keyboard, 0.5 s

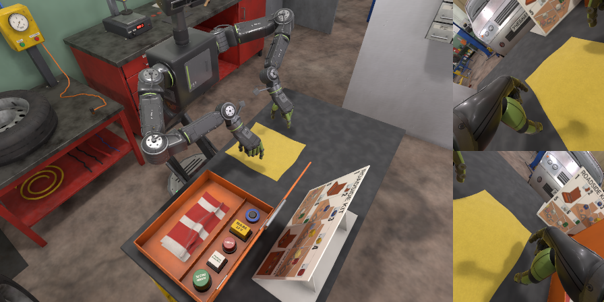R 57 848 777, -1 100 0, 87 1 -50, 53, tips 15 0 125, 15 93 125, 6 43 74, -10 41 66, -21 39 59. L 210 854 977, -1 100 1, -68 -1 73, 54, tips 15 0 124, 15 -93 126, 6 -44 74, -10 -40 66, -22 -40 59. Base. Camera 932, -4 73 68, 100 5 0

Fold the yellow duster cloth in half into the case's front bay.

R> d12 f60 w16 e1 x1 L> a8 f55 s15 x1
